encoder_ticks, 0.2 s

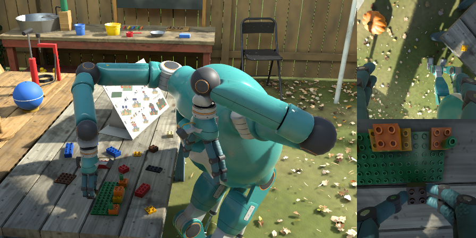R joints 117 50 -96 97 94 -68 19, 517 -76 57, 4 3 -100, 61 79 5, 25, tips 0 -21 144, 12 22 146, -12 22 146. L joints 92 104 -30 120 -59 110 -39, 355 339 325, 0 0 -100, 0 -100 0, 126, tips 0 75 145, 12 -74 147, -12 -74 147. Torso joints 390. Base. Camera 915 1045 887, -51 -75 -43, -83 56 0
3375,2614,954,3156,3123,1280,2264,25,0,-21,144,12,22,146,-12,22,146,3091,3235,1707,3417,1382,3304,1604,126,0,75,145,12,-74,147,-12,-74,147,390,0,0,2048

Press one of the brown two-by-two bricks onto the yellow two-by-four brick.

3374,2611,953,3197,3104,1284,2314,11,0,4,133,12,2,138,-12,1,139,3092,3235,1708,3417,1382,3304,1604,126,0,75,145,12,-74,147,-12,-74,147,390,0,0,2048
